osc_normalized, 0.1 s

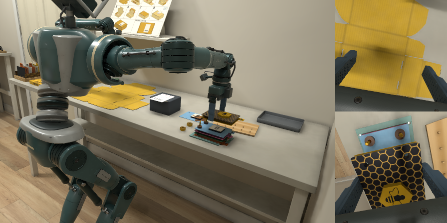R 299 -530 901, -1 0 -100, 100 4 -1, 94. L 400 139 1006, 38 1 -93, 3 -100 0, 110. Base. Camera -566 -916 1251, 76 55 -35, 60 -80 5

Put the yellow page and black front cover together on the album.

[-0.004, 0.033, -0.029, 0.000, 0.000, 0.000, -0.53, 0.000, 0.000, 0.000, 0.000, 0.000, 0.000, -1.00, 0.000, 0.000, 0.000]
